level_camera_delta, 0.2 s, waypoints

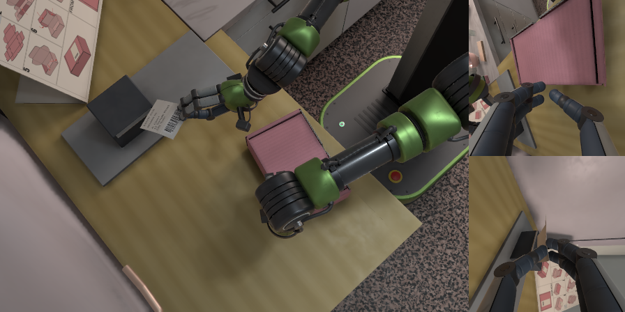R -186 953 407, -96 20 -21, -20 -98 1, 0, tips 0 -6 144, 12 7 146, -12 7 146. L -2 995 250, -9 80 59, 12 60 -79, 6, tips 0 12 145, 12 -11 147, -12 -11 146. Base. Camera 1996, -8 95 31, 100 9 0

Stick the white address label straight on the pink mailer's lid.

R579497492494464498500t500508496i500493497m500493497 L500500501500500500501t500500500i500500500m500500500 B500500500
